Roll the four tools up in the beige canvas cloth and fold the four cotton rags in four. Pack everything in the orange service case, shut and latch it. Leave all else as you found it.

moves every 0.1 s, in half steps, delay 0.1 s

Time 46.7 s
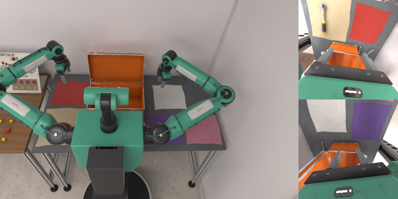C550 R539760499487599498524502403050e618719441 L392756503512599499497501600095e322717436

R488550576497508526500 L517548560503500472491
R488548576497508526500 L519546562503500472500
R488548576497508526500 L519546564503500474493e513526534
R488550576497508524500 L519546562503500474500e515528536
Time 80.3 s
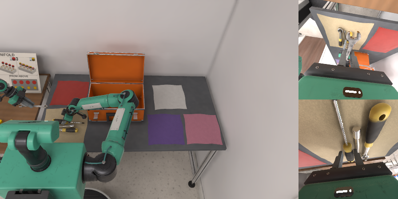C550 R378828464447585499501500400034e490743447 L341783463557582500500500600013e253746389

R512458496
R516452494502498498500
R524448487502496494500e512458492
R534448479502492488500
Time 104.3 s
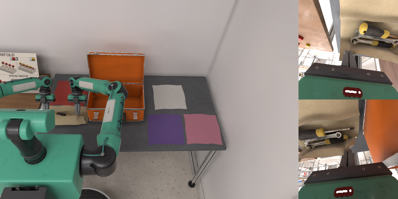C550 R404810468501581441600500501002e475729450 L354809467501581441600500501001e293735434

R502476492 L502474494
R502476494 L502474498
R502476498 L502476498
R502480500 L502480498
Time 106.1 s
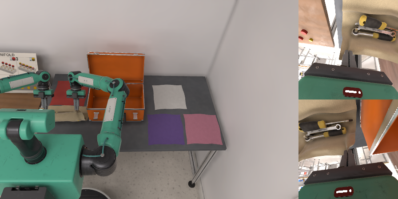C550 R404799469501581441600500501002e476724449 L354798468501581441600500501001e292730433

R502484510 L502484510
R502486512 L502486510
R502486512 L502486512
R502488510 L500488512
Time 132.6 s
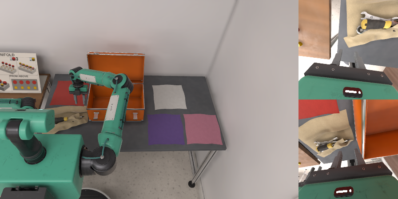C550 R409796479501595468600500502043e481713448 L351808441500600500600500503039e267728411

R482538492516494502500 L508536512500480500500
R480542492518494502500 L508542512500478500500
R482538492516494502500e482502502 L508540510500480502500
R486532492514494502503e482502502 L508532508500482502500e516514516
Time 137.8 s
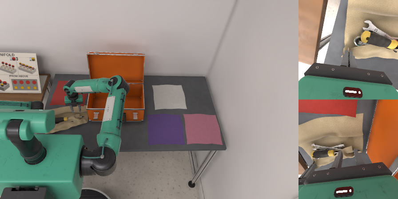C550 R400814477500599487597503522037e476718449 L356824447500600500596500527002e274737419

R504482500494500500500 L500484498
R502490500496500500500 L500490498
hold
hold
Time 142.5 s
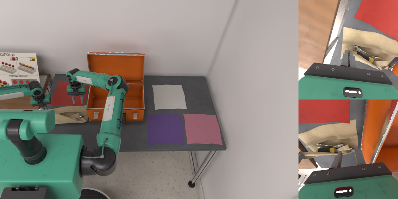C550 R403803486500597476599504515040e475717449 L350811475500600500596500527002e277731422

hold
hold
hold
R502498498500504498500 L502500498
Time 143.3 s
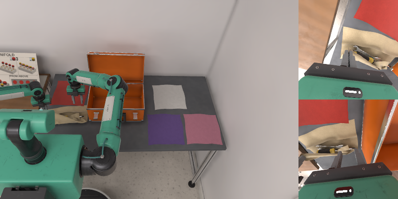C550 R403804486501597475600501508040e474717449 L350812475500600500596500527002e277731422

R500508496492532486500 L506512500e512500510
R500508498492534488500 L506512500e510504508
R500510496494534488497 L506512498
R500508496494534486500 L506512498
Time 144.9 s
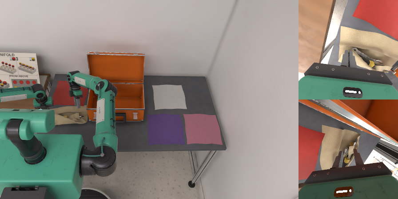C550 R401813484504587452553457427034e459728449 L352817476500600500596500527002e279733424

R502522490492528480500e478542495
R502522488490528480500
R500522488490530482497
R500518490492526484500
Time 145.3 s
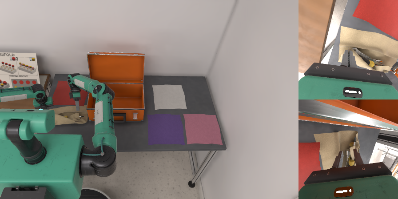C550 R400818482505583445528445421034e455735449 L352818476500600500596500527002e279733424

R502516490492522486500 L502498498
R502510492494516490500
R502506494498508494500
R502500496500504498500
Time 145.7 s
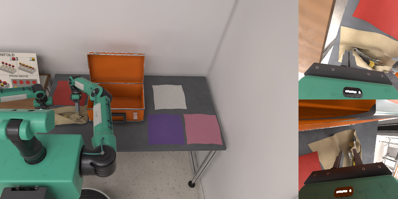C550 R400822481504579439507439421031e452740448 L352818476500600500596500527002e279733424

hold
hold
R504498494
R504498490
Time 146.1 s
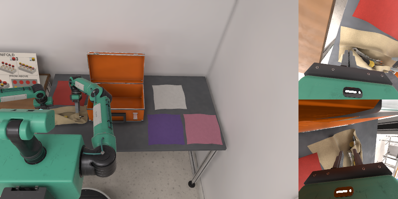C550 R400823481504579439505439421031e452741448 L352818476500600500596500527002e279733424

R504498488
R504496484
R504496482
R504498484
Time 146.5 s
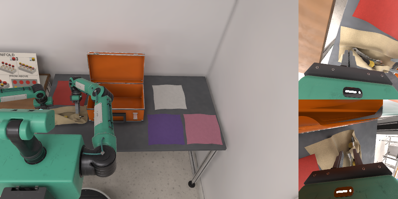C550 R400823479504579439505439421031e454739448 L352818476500600500596500527002e279733424

R504500486
R502502486
R502502488
R502500492
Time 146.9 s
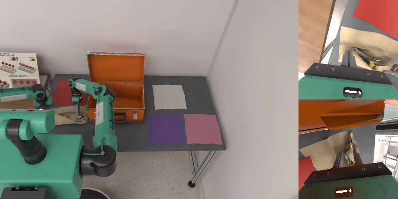C550 R401823476504579439505439421031e457738449 L352818476500600500596500527002e279733424

hold
hold
R502498498500500500493
hold
hold
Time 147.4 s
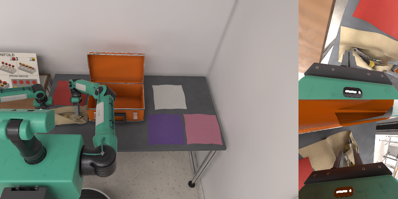C550 R401823476504579439505439421028e457737449 L352818476500600500596500527002e279733424

hold
R502498496500500500491
hold
R502498498500500500492
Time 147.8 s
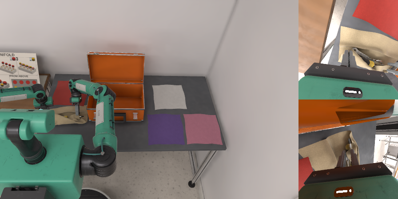C550 R401823475504579439505439421015e457738449 L352818476500600500596500527002e279733424

R504498498500500500492
R504498496500500500495
hold
R502498498
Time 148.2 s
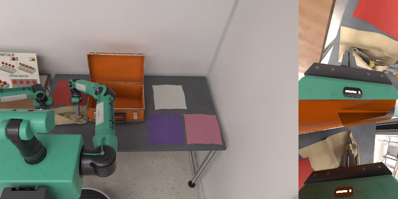C550 R401823475504579439505438421001e457738449 L352818476500600500596500527002e279733424

hold
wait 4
R502496496502500500500
R504494496504500500500
R506488496506500500500 L500496498
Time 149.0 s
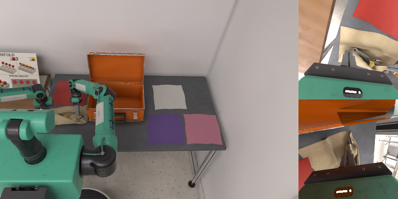C550 R401823475504579439505439421001e457737449 L352818476500600500596500527002e279733424

R506484496506500502500 L500494496
R506482494508500502500 L500494496
R506482494510500500500 L498494496
R506480496508500500500 L498492496
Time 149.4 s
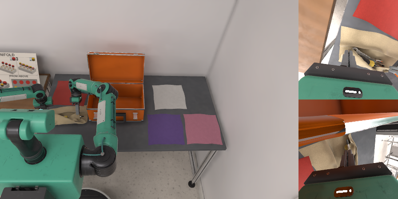C550 R402821475503582443506443418001e461732449 L351817476500600500596500527002e279733424

R506480496508500500500 L498490496
R508482496508500502500 L498492496
R510484496508500502500 L498492496
R510484498508500500500 L498490496
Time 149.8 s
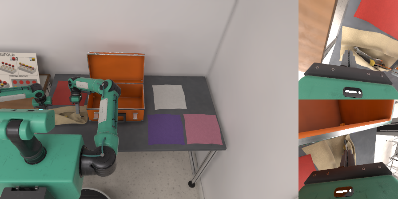C550 R403817474503586449506448415001e465726450 L351816475500600500596500527002e278733423

R510482498510500500500 L498490496
R512482500510500500500 L498492496
R514484500508500500500 L498494496
R512486500508500500500e506480498 L500494496
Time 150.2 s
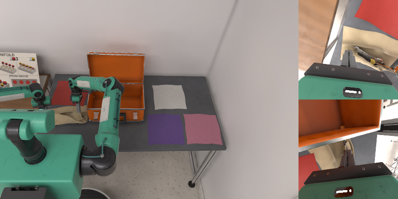C550 R405814475503589455506455411001e470721449 L350814475500600500596500527002e277732422

R512486500508500500500 L500494496
R508488498
R506494498502500500500
R504498498502500500500
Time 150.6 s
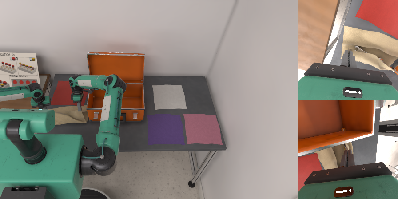C550 R407811475503591459506459409001e472716449 L349814474500600500596500527002e277732422

hold
hold
R502498500 L502498498
R502500504 L502500500
R502504508 L502504504
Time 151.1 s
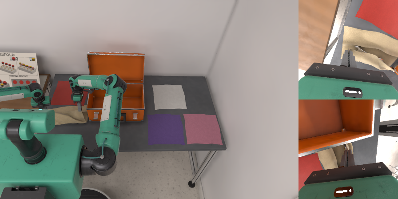C550 R407811475503591460506460409001e472716449 L349814474500600500596500527002e277732422

R504508510 L502508506
R504508512 L502508506
R504508514 L502508506
R504508514498500500500 L502510508
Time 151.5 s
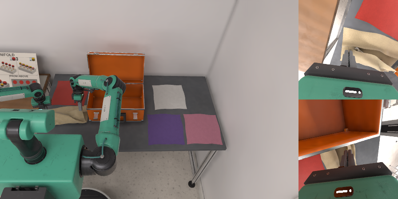C550 R407813478503591460506459409001e471718449 L349816476500600500596500527002e278733423

R504508514 L500510508
R502510514 L502510508
R502510512 L502510506
R502512510 L502510504
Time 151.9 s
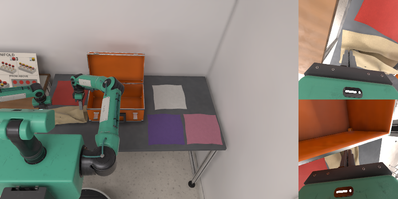C550 R407815482503591458506458409001e469722449 L349818478500600500596500527002e279734424

R502516508 L502512504
R502518504498500502500 L502512502
R504516504 L504512502
R502516504500500500500 L504514502
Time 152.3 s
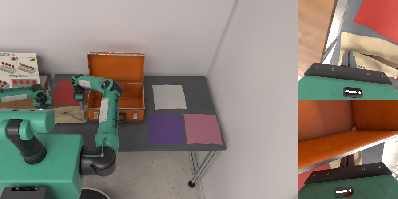C550 R407819484503591458506458410001e467726450 L349821479500600500596500527002e280736424

R502518504 L502512500e510502508
R502516502500500500500 L502510500
R502514502 L502508500
R502510500e490526502 L502508500
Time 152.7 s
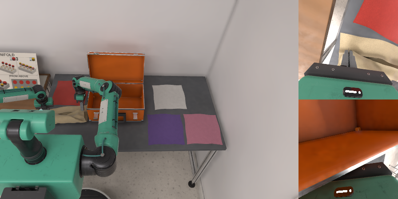C550 R407823485503590457506457410001e465730450 L350824480500600500596500527002e281737425

R502506498500500500500e498526500 L502504500
hold
R502500498
R500496500500500500500
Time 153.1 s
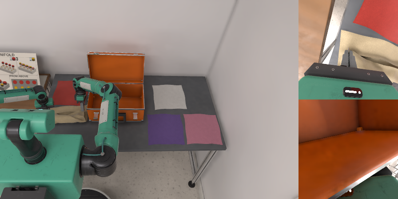C550 R407825486503590457506457410001e465733450 L350826480500600500596500527002e282737426

hold
R502498496
hold
L502498498
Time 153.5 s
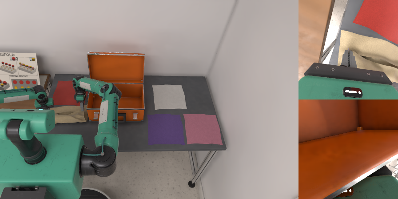C550 R407825486503590457506457410001e465733450 L350826480500600500596500527002e282737426

R502498498500500500518 L502498498500500502517
hold
L502498498500500500500
hold
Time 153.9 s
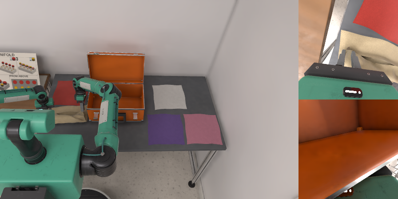C550 R407825486503590457506456410020e465733450 L350826480499600500596501527019e282737426

hold
hold
R502494498500498502500 L502494498
R500490500502496502500 L502490500500500500503
R498482502502494504500 L500486500
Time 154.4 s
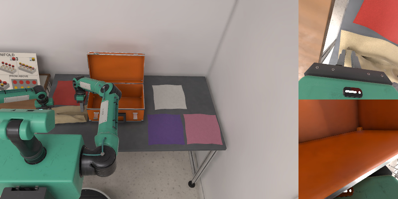C550 R407824486503590457507456410019e465733450 L350826480500600500596500527019e282737426

R496476502504490504500 L500482502500500500504
R494476504504484506500 L500478504498500500500
R494478506504480508503 L500478508494500498505
R498482508504476510500 L502484512488500496500
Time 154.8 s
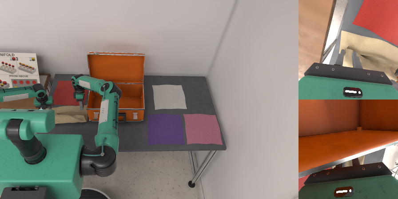C550 R406820487503591459515459410019e465731450 L349822481500600499596500527025e281736426

R498490506502472512504 L504490514482500496505
R500498506502470514500 L504498516478502495500
R500502504502468514500 L502504518474502493503
R502502506502466512500 L504502516476502493500
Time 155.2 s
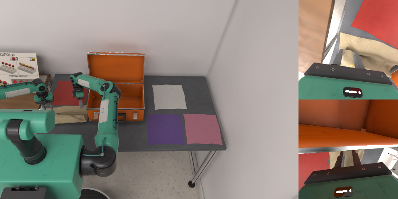C550 R405818489503592461537463415024e465731450 L349820485503599486597500526035e285737428

R500502506502466512504 L504500514482500496500
R500502504502466514500 L502502508488500498500
R500502504502468514500 L502500504492500498500
R500502504504468514500
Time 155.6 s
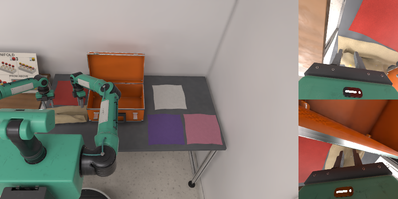C550 R405819491504593463561469428028e465733450 L350821488507596472597500525038e292740432

R500502506504466512503
R502502506502466512500
R500502504502466514500
R500502506502466514500e490508498
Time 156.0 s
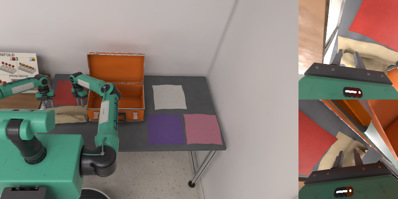C550 R404820493503594465581477446031e464734450 L350821489508595470597500525038e292741433

R500502506502466512505
R500500506502468512500
R500502504502468514500
R502502504504466514500
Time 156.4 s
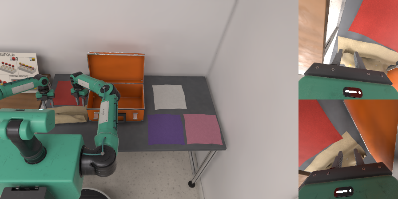C550 R404821494503594467594486468036e464735449 L350821489508595470597500525038e292741433

R502502506504466512503
R500500504502470512500
R498500502502476510500
R502500502502484506500
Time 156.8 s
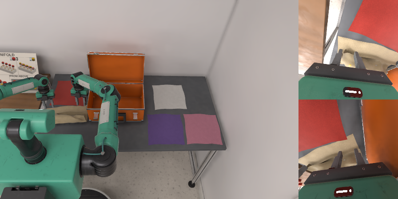C550 R403822496501595469600497493039e464737449 L350821489508595470597500525038e292741433

R502500500500490504500
R502498498500496502500
hold
hold
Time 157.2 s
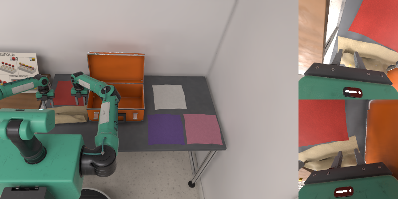C550 R403822497500595470600500501039e464738449 L350821489508595470597500525038e292741433

hold
R502506498 L500504500
R502512498 L500512502
R502520498 L498520504
R504524498 L496524506
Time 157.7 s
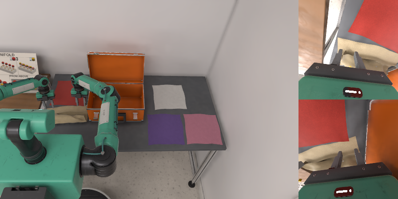C550 R403824497500595470600500501039e464739449 L349823489508595470597500525038e293742433

R504526498 L496524506
R502524498 L496522506
R502518498 L498518502
R502510498 L500512500
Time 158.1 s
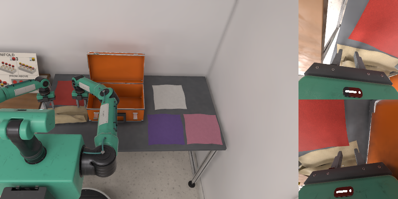C550 R403830497500595469600500501039e462743449 L348829491508595470597500525038e295745433

R502506496 L502506498e512502506
R502504496 L502504498
hold
R502500498
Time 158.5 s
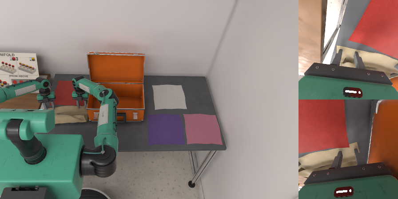C550 R403831497500595470600500501039e461744448 L348830491508595470597500525038e296745434

hold
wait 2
R502500498500500500494 L502502496500500500493
R498500498 L504502498
R496500498500500500493 L508502498500500500490
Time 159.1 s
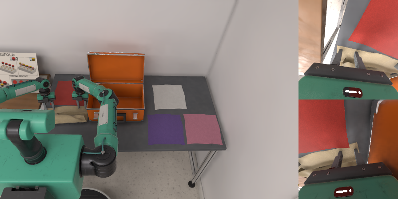C550 R403832497500595470600500501033e461744448 L348830491508595470597500525034e296745434

R494498498 L508502498
R494498498500500500490 L508502498500500500495
R496500496 L508502498
R496498496500500500495 L508502498500500500492
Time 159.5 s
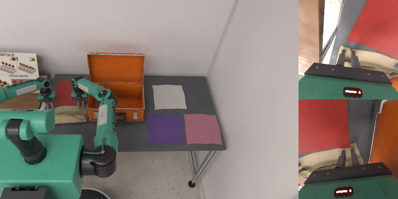C550 R402832497500595469600500501016e459745448 L349830492508595470597500525019e297746434

R494498498 L510502498
R494500498500500500494 L510502498500500500494
R494498498502500500494 L510502500500500500494
R496498498 L508502500
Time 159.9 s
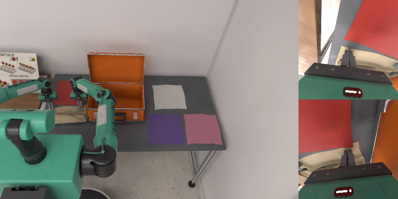C550 R400832497501595469600500501001e458745448 L351830492508595470597500525002e298746435

R498498498 L508502498
R500498498500500502495
hold
R502498496500500500500
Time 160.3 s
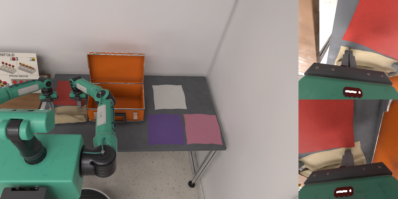C550 R399832497500595470600500501000e457745448 L352830492508595470597500525002e299746435

hold
hold
R504494498
R504490498500500500510
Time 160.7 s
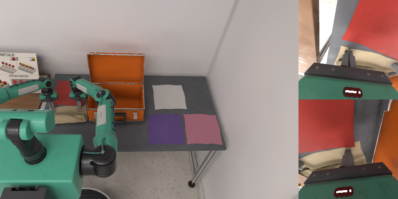C550 R399832497500595470600500501000e457745448 L352830492508595470597500525002e299746435

R508486498
R510486498500500500526
R516490498
R516496496500500500511
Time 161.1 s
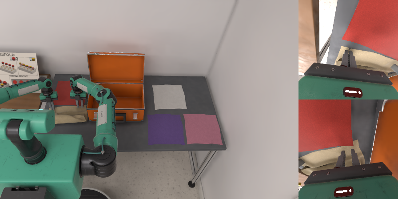C550 R400829497500595470600500501030e459744448 L352830492508595470597500525002e299746435

R516500498
R512504498
R506506496
R502504496
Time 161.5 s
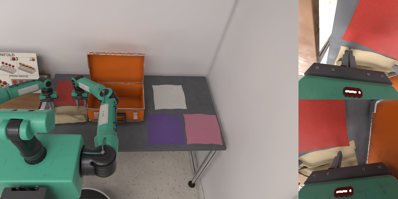C550 R403830497500595470600500501041e462743449 L352830492508595470597500525002e299746435

R502502498
hold
hold
hold
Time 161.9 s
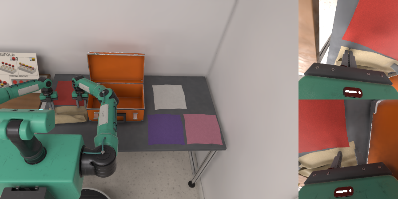C550 R403831497501595470600500501041e461744449 L352830492508595470597500525002e299746435

R502500496
R502502496
R502504498
R502506498
R502506498
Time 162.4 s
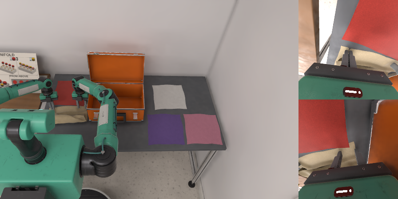C550 R403832497501595470600500501041e461744448 L352830492508595470597500525002e299746435

R502504498
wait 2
R502502498
R502498498
R502494498
R500490498
